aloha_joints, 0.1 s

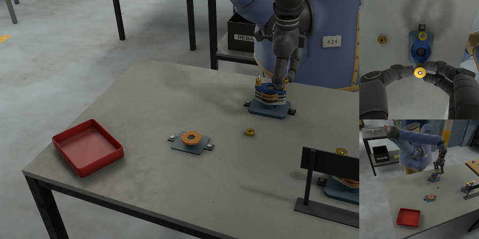R joints -1 135 25 130 -69 46 5, 489 -381 100, 0 1 -100, -81 58 0, 18, tips 0 -22 159, 15 18 161, -15 19 160. Torso joints 371. Base. Camera 1474 -818 773, -80 10 -59, 19 98 -8
[-0.014, 2.363, 0.429, 2.264, -1.208, 0.811, 0.091, 0.12, 0.000, -0.022, 0.159, 0.015, 0.018, 0.161, -0.015, 0.019, 0.160, 0.371, 0.000, 0.000, 0.000]

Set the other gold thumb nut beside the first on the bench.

[-0.014, 2.363, 0.429, 2.264, -1.208, 0.811, 0.091, 0.09, 0.000, -0.018, 0.157, 0.015, 0.017, 0.159, -0.015, 0.016, 0.158, 0.371, 0.000, 0.000, 0.000]
